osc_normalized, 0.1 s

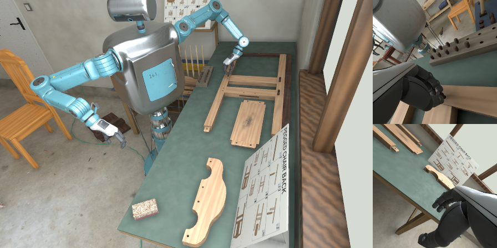R 291 -401 167, 0 0 -100, 91 42 0, 64, tips 15 7 124, 21 86 125, 5 86 125. L 163 526 60, 0 0 -100, 30 96 0, 1, tips 15 -38 124, 25 -58 125, 6 -51 124. Base. Camera 1137 -593 896, -62 44 -65, 66 74 -13

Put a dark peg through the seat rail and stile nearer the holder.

[0.000, 0.000, 0.000, 0.000, 0.000, 0.000, -0.34, 0.000, 0.000, 0.000, 0.000, 0.000, 0.000, 0.000, 0.000, 0.000, 0.002, 0.000, -0.030, 0.000, 0.000, 0.000, 1.00, 0.000, 0.000, 0.000, 0.000, 0.000, 0.000, 0.000, 0.000, 0.000, 0.000, 0.000, 0.000]
